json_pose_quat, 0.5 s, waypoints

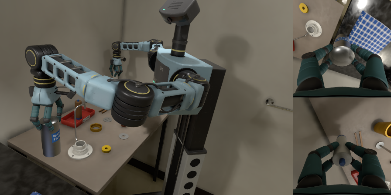R 254 -669 193, 0 -1 -100, -54 84 -1, 13, tips 20 -14 128, 19 15 129, -19 15 129, -19 -15 129. L 546 190 294, 0 0 -100, 23 97 0, 39, tips 19 27 130, 19 -28 131, -19 -28 130, -19 27 131. Base. Camera 392 790 664, -25 -88 -40, -97 22 12
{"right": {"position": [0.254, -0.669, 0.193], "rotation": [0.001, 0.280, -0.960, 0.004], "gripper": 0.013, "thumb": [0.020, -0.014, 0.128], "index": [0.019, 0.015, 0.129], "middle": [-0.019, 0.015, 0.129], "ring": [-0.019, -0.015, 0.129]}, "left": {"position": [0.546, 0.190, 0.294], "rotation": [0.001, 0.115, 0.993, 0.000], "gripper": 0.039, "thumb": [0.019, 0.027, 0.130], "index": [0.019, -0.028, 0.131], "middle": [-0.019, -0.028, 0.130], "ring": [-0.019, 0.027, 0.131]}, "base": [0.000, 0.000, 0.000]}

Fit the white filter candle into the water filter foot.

{"right": {"position": [0.347, -0.579, 0.245], "rotation": [0.000, 0.327, -0.945, -0.001], "gripper": 0.000, "thumb": [0.018, 0.018, 0.106], "index": [0.019, -0.031, 0.087], "middle": [-0.019, -0.031, 0.087], "ring": [-0.019, 0.032, 0.086]}, "left": {"position": [0.545, 0.190, 0.295], "gripper": 0.023, "thumb": [0.017, -0.011, 0.112], "index": [0.022, 0.027, 0.090], "middle": [-0.016, 0.026, 0.087], "ring": [-0.016, -0.027, 0.087]}}
